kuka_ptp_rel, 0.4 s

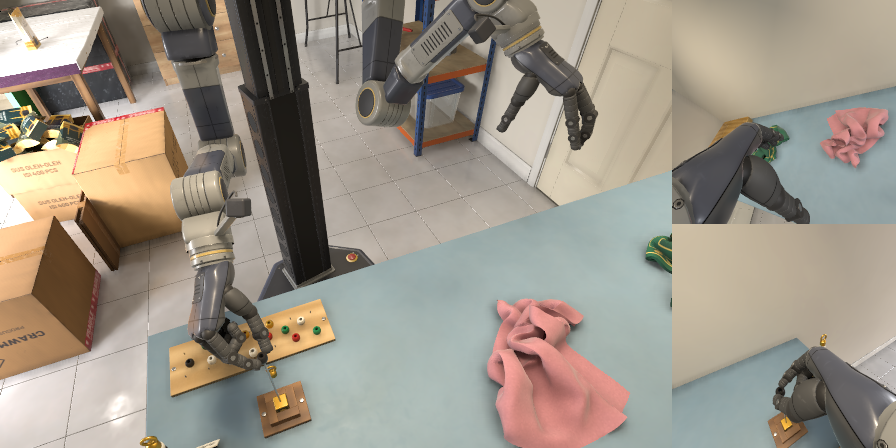R joints 27 10 -7 98 3 -56 53, 557 -343 989, 55 34 -76, 52 -85 0, 2, tips 15 36 124, 16 62 125, 7 44 69, -10 41 61, -21 39 55. L joints -31 41 34 107 -29 -97 1, 536 200 1121, 8 -4 -100, -94 -34 -6, 96, tips 15 12 123, 21 -106 124, 4 -106 125, -13 -107 122, -28 -104 102. Torso joints 702. Base. Camera 863 -360 1485, -64 33 -69, 52 85 -8

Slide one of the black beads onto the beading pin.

R: PTP_REL {A1 -0.06, A2 -0.82, A3 0.07, A4 -1.44, A5 -0.01, A6 2.25, A7 -0.18}
R: GRIP(0.0)
